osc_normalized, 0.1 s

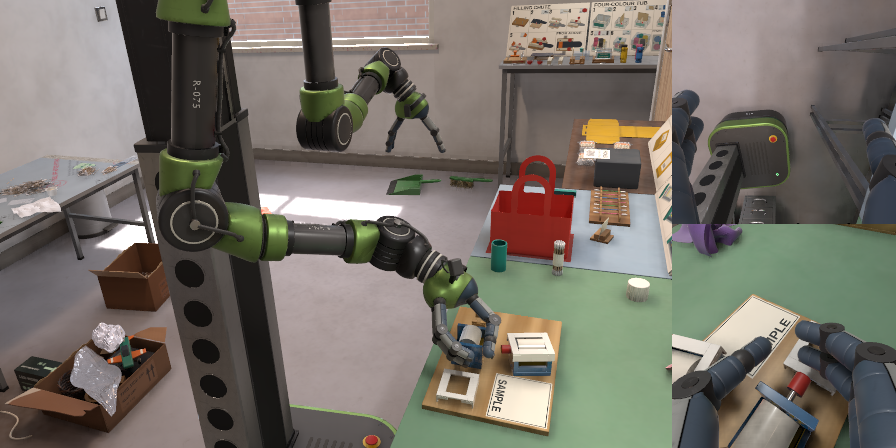R 428 -232 65, 42 -76 -49, -87 -49 0, 20, tips 0 -19 146, 12 17 147, -12 18 147. L 223 548 140, 4 10 -99, 99 -17 3, 126, tips 0 75 145, 12 -74 147, -12 -74 147. Base. Camera 457 -997 648, -27 87 -42, 96 26 -8

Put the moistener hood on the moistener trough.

[0.001, 0.014, -0.015, 0.000, 0.000, 0.000, 0.69, 0.000, 0.000, 0.000, 0.000, 0.000, 0.000, 0.000, 0.000, 0.000, 0.000, 0.000, 0.000, 0.000, 0.000, 0.000, -1.00, 0.000, 0.000, 0.000, 0.000, 0.000, 0.000, 0.000, 0.000, 0.000, 0.000, 0.000, 0.000]
